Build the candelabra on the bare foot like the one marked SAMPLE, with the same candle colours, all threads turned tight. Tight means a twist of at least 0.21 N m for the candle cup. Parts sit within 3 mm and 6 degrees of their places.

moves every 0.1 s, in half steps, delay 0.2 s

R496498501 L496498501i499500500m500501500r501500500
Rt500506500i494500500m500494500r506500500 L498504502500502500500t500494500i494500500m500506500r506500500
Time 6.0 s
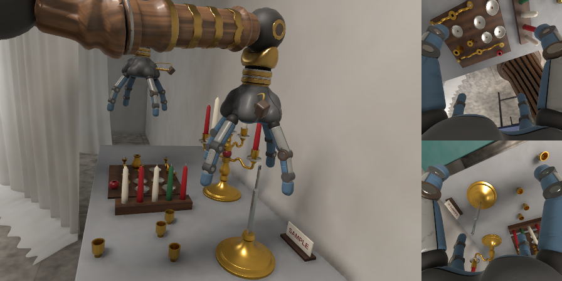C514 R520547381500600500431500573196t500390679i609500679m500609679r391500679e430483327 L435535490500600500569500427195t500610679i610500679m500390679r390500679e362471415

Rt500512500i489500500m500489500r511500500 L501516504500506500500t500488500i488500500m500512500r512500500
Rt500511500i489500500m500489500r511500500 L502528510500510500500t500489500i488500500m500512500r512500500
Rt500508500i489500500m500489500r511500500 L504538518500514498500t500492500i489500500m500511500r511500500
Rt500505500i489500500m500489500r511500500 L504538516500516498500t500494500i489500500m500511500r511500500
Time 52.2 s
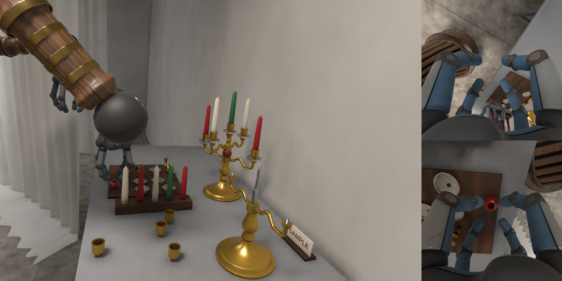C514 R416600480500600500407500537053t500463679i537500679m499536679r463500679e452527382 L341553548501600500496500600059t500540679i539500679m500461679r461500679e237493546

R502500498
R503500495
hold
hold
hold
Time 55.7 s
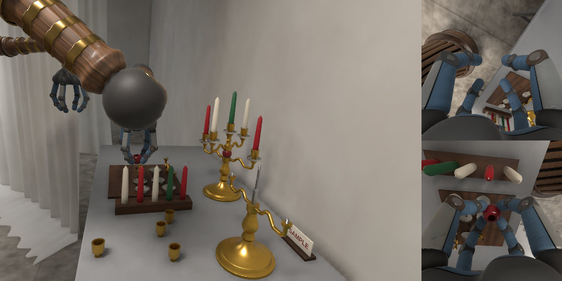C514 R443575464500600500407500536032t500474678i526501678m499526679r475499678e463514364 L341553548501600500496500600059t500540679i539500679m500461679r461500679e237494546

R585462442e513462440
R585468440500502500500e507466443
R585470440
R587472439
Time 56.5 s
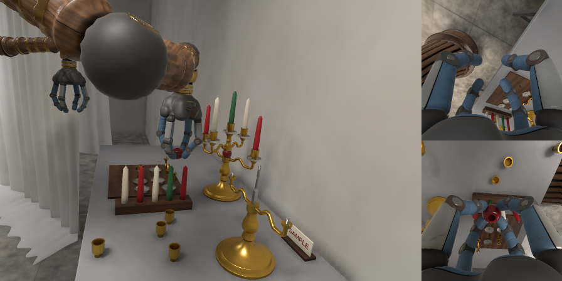C514 R480559438499600501407499537032t500474678i526500678m500525678r475499678e467498336 L341553548501600500496500600059t500540679i539500679m500461679r461500679e237493546

R582466438e502462463
R582466436e503460467
R582466436e502464473
R582466438500500498500e503466479
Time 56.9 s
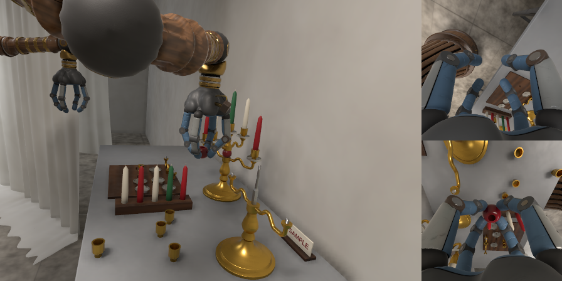C514 R499552425499600501407499537032t500474678i526500678m500525678r475499678e467490326 L341553548501600500496500600059t500540679i539500679m500461679r461500679e237493546

R583466440e504466483
R581466440e506468488
R581470442e506470492
R576478446i479497489m504479489e508474498
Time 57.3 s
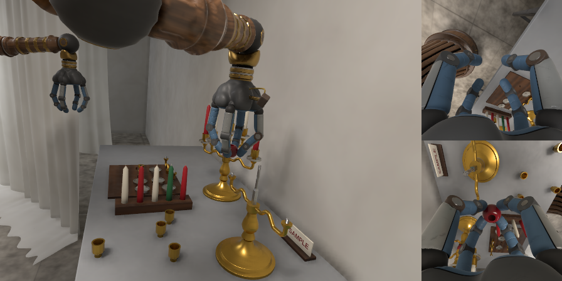C514 R518545411499600500407499537032t500474678i526500678m500525678r475499678e467483320 L341553548500600500496500600059t500540679i539500679m500461679r461500679e237493546

R555494461e507486503
R533510476e503498505
R514510491
R502502498
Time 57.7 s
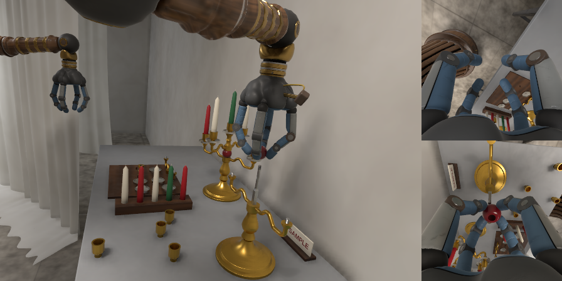C514 R533542401499600501407499537032t500474678i526500678m500525678r475500678e468477319 L341553547500600500496500600059t500540679i539500679m500461679r461500679e237494546

hold
hold
hold
hold
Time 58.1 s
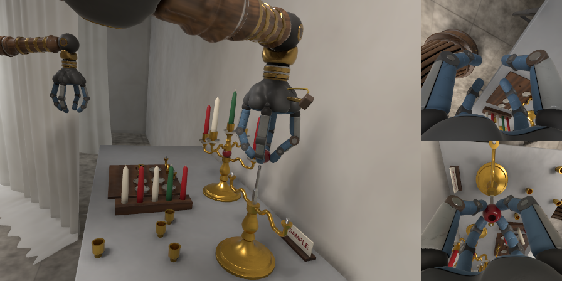C514 R534543400500600500407500537032t500474678i526500678m500525678r475500678e468478319 L341553548500600500496500600059t500540679i539500679m500461679r461500679e237493546

R496498501
R494498501
hold
hold
hold
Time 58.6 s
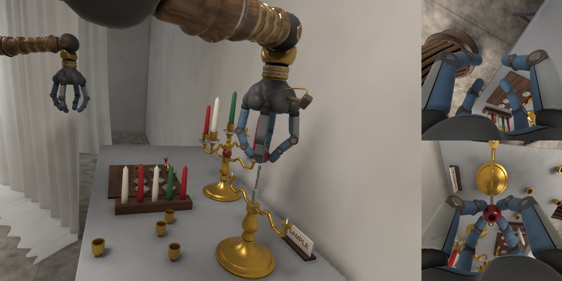C514 R534543400500600500407500537032t500474678i526500679m500525678r475500678e468478319 L341553548500600500496500600059t500540679i539500679m500461679r461500679e237493546

R498508500498500502500
R497518503
R497522503
R498522498
R498534498
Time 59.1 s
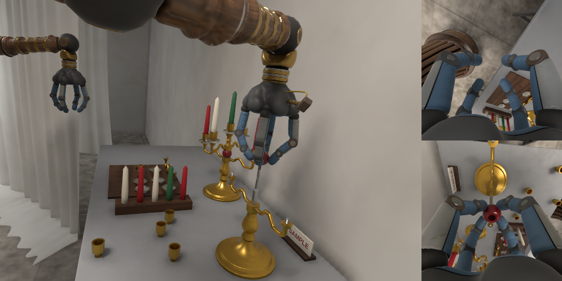C514 R534545400499600500407499537032t500474678i526500679m500525678r475500678e468479320 L341553548500600500496500600059t500540679i539500679m500461679r461500679e237493546

R498550498
R498562500
R498566500e494530512
R498566498e496526511
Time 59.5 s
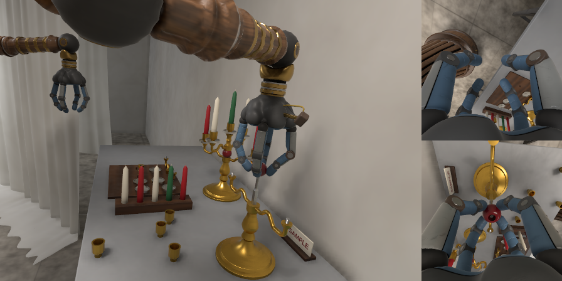C514 R533554400499600500407499537032t500474678i526500679m500525678r475500678e467483321 L341553548500600500496500600059t500540679i539500679m500461679r461500679e237493546

R498558498e494526512
R498544498e496520511
R496526501
R498510498
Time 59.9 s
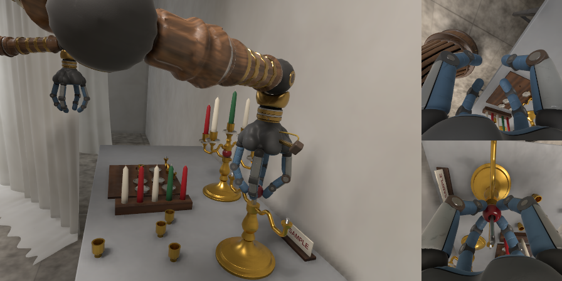C514 R534569400499600499407499537032t500474678i526500679m501525678r475500678e465489323 L341553548500600500496500600059t500540679i539500679m500461679r461500679e237493546

Ri478497488m502479489r520502489
R498498498
hold
Rt500510495i483498491m502484492r515502492
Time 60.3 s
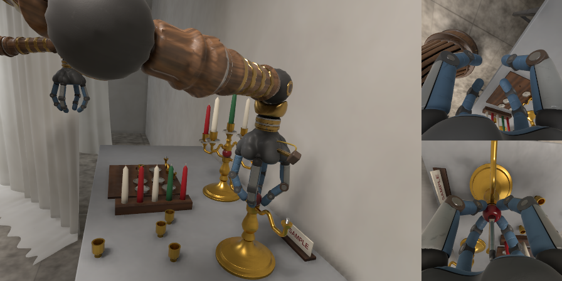C514 R534573400499600500407499537032t500474678i526500678m500525678r475500678e465491323 L341553548500600500496500600059t500540679i539500679m500461679r461500679e237493546

Rt500504499i494499498m501494498r505501498
R498496500t500499500i501500500m500501500r499500500
Rt500499500i501500500m500501500r499500500
R498492498t500498499i501500499m500501499r499500499
R498476498t500498499i502500499m500502499r498500499
R498454498t500494500i505500500m500506500r493500500
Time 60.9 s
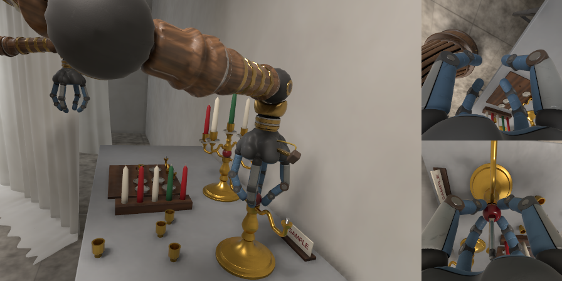C514 R534572400499600500407499537036t500472679i529500679m500527679r473500679e465491323 L341553548500600500496500600059t500540679i539500679m500461679r461500679e237494546

R498426498t500493500i508500500m500509500r491500500
R498406500t500494501r493500501
R495408505e518454500
R491420514500502502500e517458504
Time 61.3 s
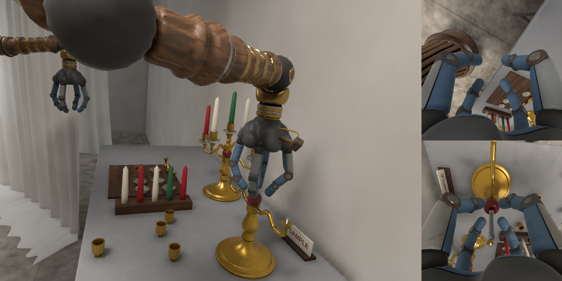C514 R534563400499600500407500537047t500466678i533500679m500532678r467500678e466487321 L341553548500600500496500600059t500540679i539500679m500461679r461500679e237493546

R481446535r499500500
R467472555500504500500
R452498568500506500500
R439518575
